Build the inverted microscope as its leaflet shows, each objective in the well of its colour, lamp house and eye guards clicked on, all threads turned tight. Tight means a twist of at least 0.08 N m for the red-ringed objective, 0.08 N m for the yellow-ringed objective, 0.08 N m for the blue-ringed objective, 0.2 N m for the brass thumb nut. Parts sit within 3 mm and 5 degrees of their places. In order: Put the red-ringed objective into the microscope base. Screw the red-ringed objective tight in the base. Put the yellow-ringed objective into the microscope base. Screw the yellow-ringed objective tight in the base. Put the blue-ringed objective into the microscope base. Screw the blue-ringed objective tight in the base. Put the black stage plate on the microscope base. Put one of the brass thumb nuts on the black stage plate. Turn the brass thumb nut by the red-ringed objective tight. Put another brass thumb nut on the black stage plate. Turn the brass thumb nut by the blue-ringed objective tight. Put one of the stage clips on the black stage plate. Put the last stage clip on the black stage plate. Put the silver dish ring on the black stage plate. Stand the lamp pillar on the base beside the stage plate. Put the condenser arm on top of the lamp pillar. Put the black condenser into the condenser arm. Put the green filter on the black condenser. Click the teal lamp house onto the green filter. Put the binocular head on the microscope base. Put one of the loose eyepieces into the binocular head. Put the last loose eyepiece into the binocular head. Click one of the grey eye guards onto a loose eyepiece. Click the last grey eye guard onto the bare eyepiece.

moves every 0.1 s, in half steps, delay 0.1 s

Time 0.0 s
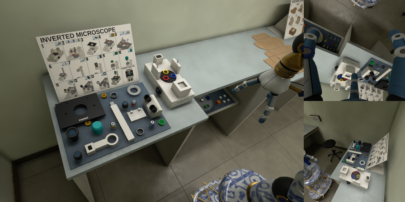C551 R618619360500600500410500456142t500418647i571541647m429541647e662598305

hold
R500498500
R500490500e500490500
R500480500e500480500
R500472500e501472498
R500466500e500464500
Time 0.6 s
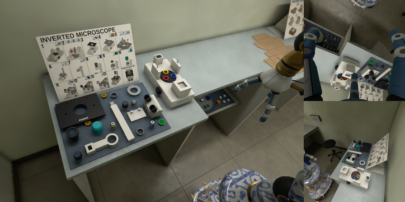C551 R618616360500600500410500456142t500418647i571541647m429541647e661594305

R500458500e499460502
R500450500e496460505
R500452500e496460503
R500456500e499460502
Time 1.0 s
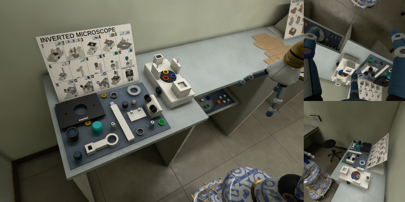C551 R618608360500600500410500456142t500418647i571541647m429541647e661588305

R500458500e500460500
R500460500e500460500
R500462500e501460498
R502460501e500460500
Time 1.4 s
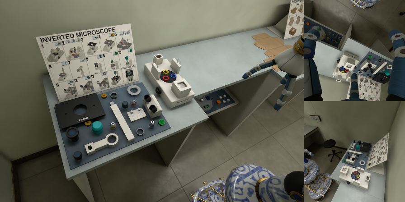C551 R618597360500600500410500456142t500418647i571541647m429541647e661576305

R500458500e499460502
R500460500e500460500
R500464500e501460498
R500460500e500460500
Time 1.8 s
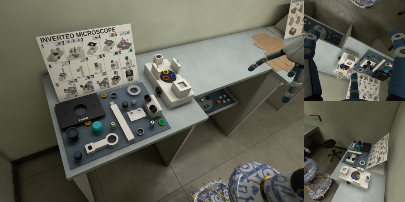C551 R618588360500600500410500456142t500418647i571541647m429541647e661567305

R500460500e500460500
R500460500e500460500
R500460500e500460500
R500460500e500460500
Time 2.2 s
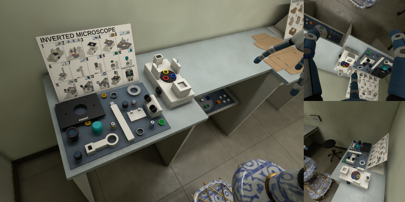C551 R618579360500600500410500456142t500418647i571541647m429541647e661559305

R500460500e500460500
R500460500e500460500
R500462500e503460499
R500460500e502460501
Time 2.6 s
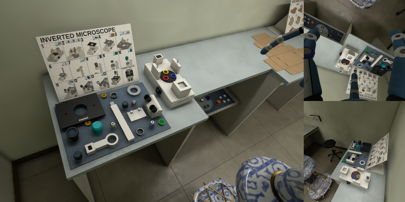C551 R618570360500600500410500456142t500418647i571541647m429541647e661550305

R502460501e500460500
R500462500e501460498
R500460500e501460498
R502462501e501460498
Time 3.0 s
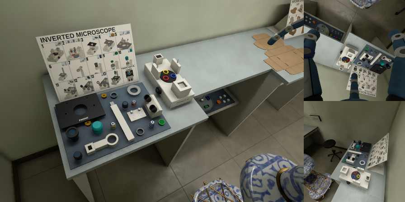C551 R618562360500600500410500456142t500418647i571541647m429541647e661541305

R500468500e504460497
R500474500e504464495
R500484500e502478496
hold
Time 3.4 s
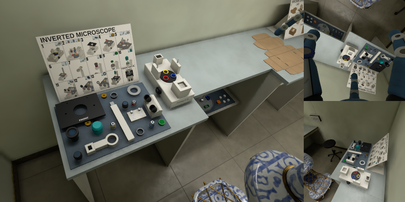C551 R618555360500600500410500456142t500418647i571541647m429541647e662533305

R500498500
hold
hold
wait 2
B504505500
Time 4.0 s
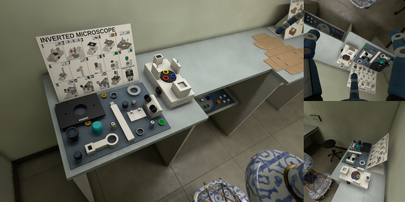C551 R618555360500600500410500456142t500418647i571541647m429541647e662533305

B511513500
B518522500
B524530500
B530537500
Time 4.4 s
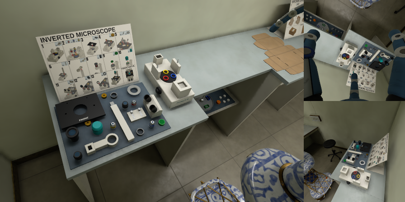C551 R610555362500600500410500456142t500418647i571541647m429541647e650533307

B535542501
B538546501
B540548500
B541549500
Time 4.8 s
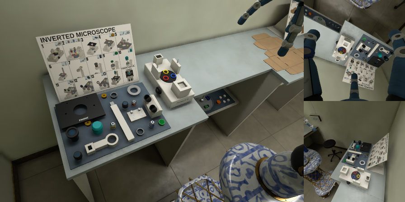C551 R585555368500600500410500456142t500418647i571541647m429541647e625533313

B539548501
B537545501
B533540500
B528534500
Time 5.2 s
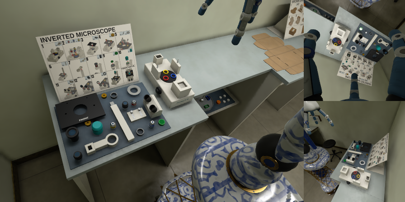C551 R559555374500600500410500456142t500418647i571541647m429541647e600533319

B522527500
B516519500
B508510500
hold
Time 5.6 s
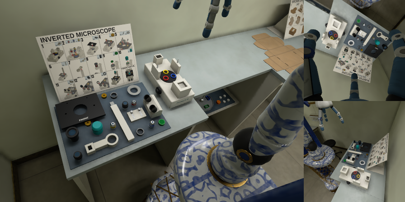C551 R545555377500600500410500456142t500418647i571541647m429541647e588533322

hold
hold
hold
hold
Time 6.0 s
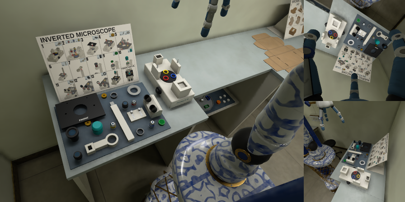C551 R545555377500600500410500456142t500418647i571541647m429541647e588533322

hold
R481522493500504500500t500503500i498499500m502499500
R460546485500508500500t500508500i493496500m507496500
R444572478500514500500t500512500i490494500m510494500
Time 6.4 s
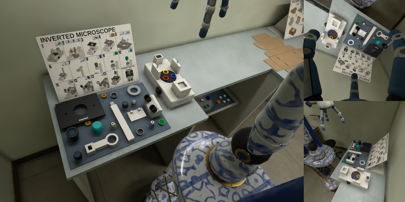C551 R542558376500600500409500458142t500420647i570540647m430540647e589533321

R431592473500518500500t500511500i491495500m509495500
R427602472500522500500t500508500i491495500m509495500
R425604471501526503500t500506500i497498500m503498500
R426604469501526503500t500505500i497498500m503498500
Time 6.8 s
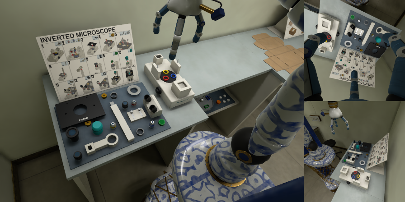C551 R527579370501600500404501472118t500433647i558534647m442534647e587533320

R427604472499526502500t500501500i500500499m500500499
R426604473499526502500t500504502i485491501m515491501
R427604472501526503500t500497500i499500500m501500500
R433604472501524503500t500503500i495497501m505497501
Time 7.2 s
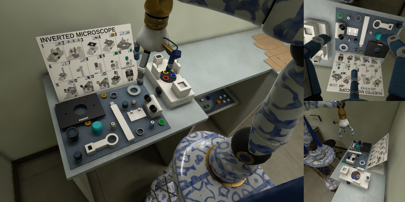C551 R513599365501600500401501490111t500436647i555532647m445532647e582534323

R446602478499520502500t500500498i505503499m495503499
R466588488499514502500t500501499
R487568496501510503500
R498538499
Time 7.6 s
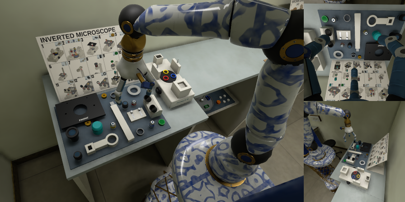C551 R501623360501600500400501506109t500437647i554531647m446531647e571538328

hold
hold
hold
R524508514500494500500t500504500i498499500m502499500
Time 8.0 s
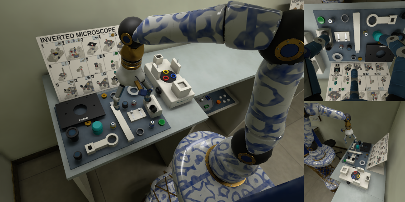C551 R501626360500600500400500507110t500437647i555532647m445532647e571538328

R548522530500484500500t500510500i493496500m507496500
R555540556500472500500t500513500i490494500m510494500
R548554581500462500500i490494500m510494500
R514556600500454500500i490494500m510494500
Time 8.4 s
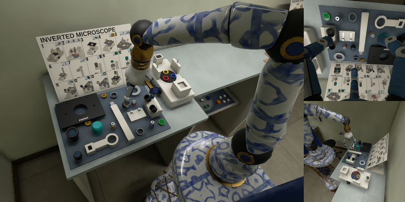C551 R510633369500600500400500491093t500447647i548528647m452528647e573538331

R483556605500450500500t500502500i490494500m510494500
R472578591500450500500t500503500i490494500m510494500
R474598567502454501500t500506500i490494500m510494500
R485604535502460501500t500511500i489494500m511494500
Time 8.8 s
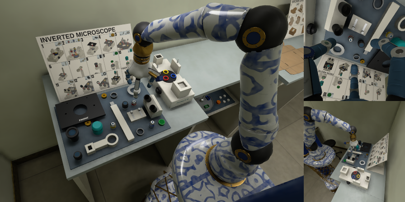C551 R508646388500600499409500459075t500451647i538522647m462522647e565545345

R495600511502468501500t500512500i489494500m511494500
R497578501502482501500t500512500i489494500m511494500
R498554499502492501500t500512500i495497500m505497500
R499528497t500512500i496497500m504497500
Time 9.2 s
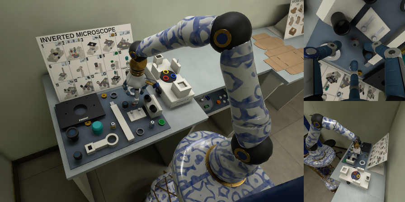C551 R507668393500600499421500438045t500465647i525514647m475514647e557555356

R499508497t500510497i487493495m513493495
Rt500501500i498499500m502499500
Rt500505499i494497498m506497498
R500500500t500500501i505503502m495503502
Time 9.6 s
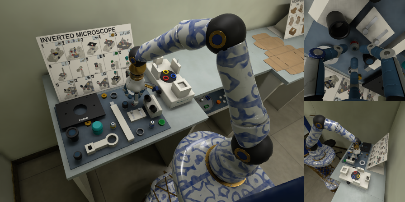C551 R506671393500600500422500438028t500474646i517510645m483510645e557556356

R500510500t500501501
R500518500502500501500
R500518500
R500516500
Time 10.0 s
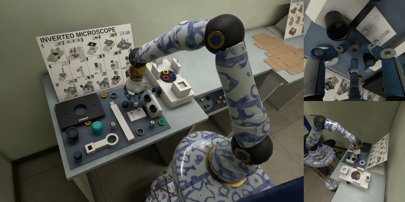C551 R506673393500600500422500438033t500475647i521512646m479512646e556557357

R500518500
R500518500
R500512500
R502506501
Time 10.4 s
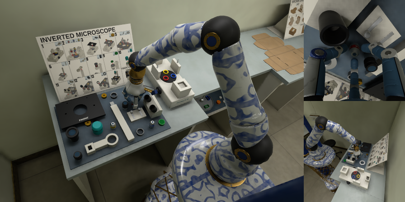C551 R506677393500600500422500438034t500475647i521512646m479513646e554559358

R502504501
hold
hold
hold
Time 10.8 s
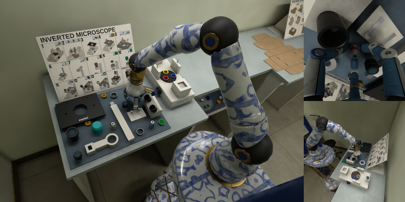C551 R506678393500600500422500438034t500475647i521512646m479513646e554559358

Rt500506500i496497500m504497500
Rt500512500i491494500m509494500
Rt500503499i497498499m503498499
Rt500508497i490494496m510494496
Rt500511494i485492492m514492492
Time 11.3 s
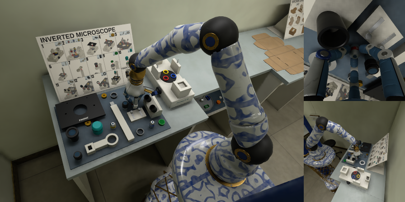C551 R506678393500600500422500438022t500482646i517509646m484509646e554559358

Rt500513494i484491491m516491492
R500496500t500510495i488493493m512494494
R500492500t500509496i489493494m511494495
R501478498
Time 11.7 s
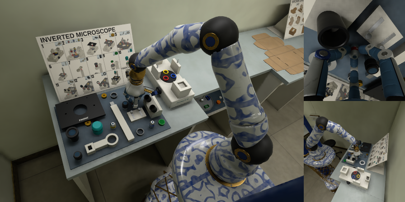C551 R506677393500600500422500438019t500483646i516509646m485508645e554559358

R501454498
R502426501500502500500
R504400502500506500500t500510495i487491493m513493493e529460463
R522394504500508500500t500512494i485490492m515492492
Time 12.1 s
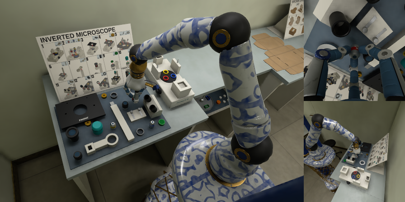C551 R507662393500600501421500439019t500483646i516509646m485508646e560551352

R553404510498510499500t500513493i483489490m516491490
R583432520498512499500
R605468531498512499500m516491491
R607490549500514500500
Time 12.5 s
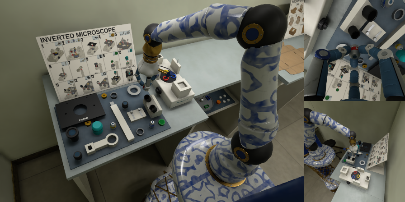C551 R524647397499600500416500446018t500483646i516509646m485508645e572543346

R596498573500514500500
R578500591499512497500
R561502605499512497500
R546514602500510500500
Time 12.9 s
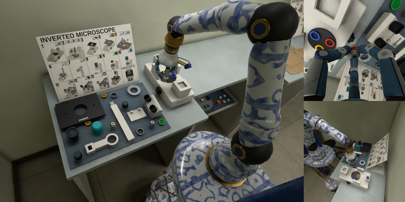C551 R542647416500600500411500455018t500483646i516509646m485508645e577546354

R533530587502508501500
R521540559503506499500
R508544526
R500534504
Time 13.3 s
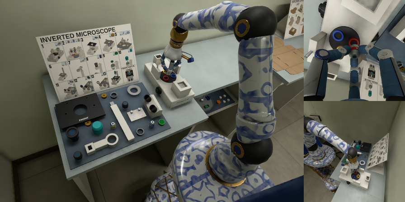C551 R547655429500600500409500459018t500483646i516509646m485508645e576553364

hold
R499502497
hold
hold
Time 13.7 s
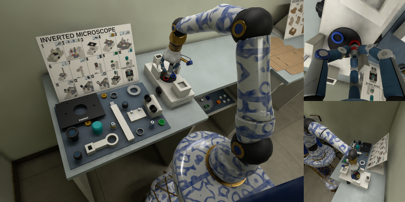C551 R547657429500600500409500459018t500483646i516509646m485508645e576553365

hold
R497502501t500513494i484488490m515491491
R497506501501502503500
R497512501
R500514500500500500500
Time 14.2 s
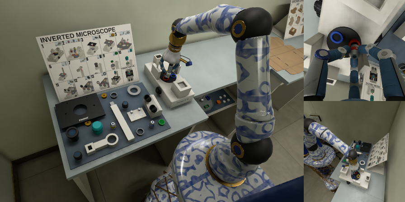C551 R547659429499600501409499460018t500483646i516508646m485508645e576554365

R500514500
R500512500500508500500
R500508500500546500500
R500502500500588500500
